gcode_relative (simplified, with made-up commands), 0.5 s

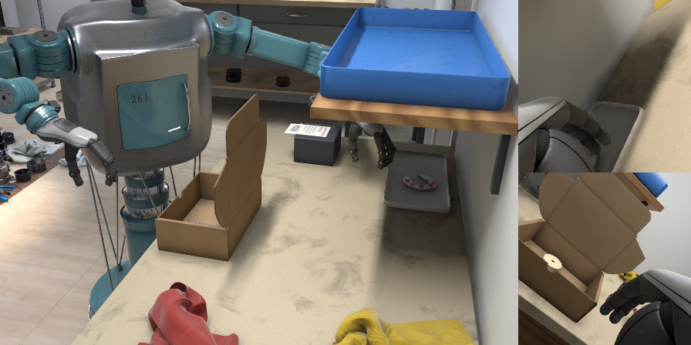R 473 -266 134, 20 15 -97, 78 57 25, 71, tips 15 4 125, 21 89 126, 4 90 125. L 602 365 68, 7 5 -100, -97 -25 -8, 60, tips 16 -9 124, 21 -84 125, 4 -85 125. Base. Camera 1494 -510 621, -76 48 -43, 53 85 -1

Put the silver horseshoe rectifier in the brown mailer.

T1 G91 G1 X0.0 Y0.0 Z0.0 A0.0 B0.0 C0.0 S70.7
T2 G91 G1 X76.1 Y95.0 Z-15.9 A3.0 B-1.2 C19.9 S60.7
